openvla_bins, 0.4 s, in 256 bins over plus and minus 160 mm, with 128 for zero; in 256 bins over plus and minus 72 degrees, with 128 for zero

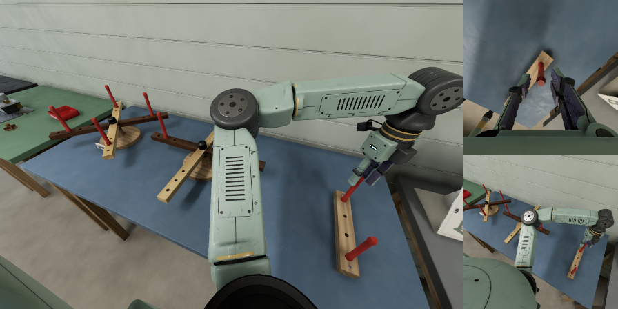R 365 66 473, 0 74 67, 97 -17 19, 38. Base. Head 23 42. Camera 503, 0 -74 -67

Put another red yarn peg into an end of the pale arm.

128 160 157 128 128 128 15 128 128 128 128 128
